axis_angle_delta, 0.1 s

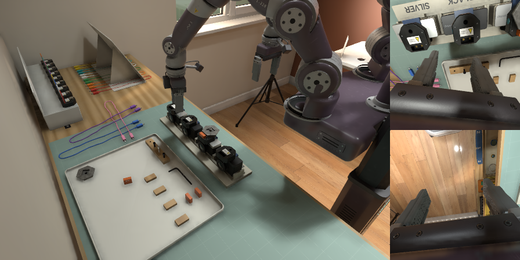R 348 45 220, 0 0 -100, 0 100 0, 94. L 437 403 161, 1 0 -100, -94 34 -1, 58. Base. Camera -246 797 657, 65 -45 -62, -57 -82 0

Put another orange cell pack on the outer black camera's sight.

right position: 0.0 0.0 0.0; rotation: 0.03 -1.00 -0.06 0.1
left position: -5.8 2.1 -1.1; rotation: -0.02 0.05 -1.00 14.0; gripper: 2.2
base: 0.0 0.0 0.0
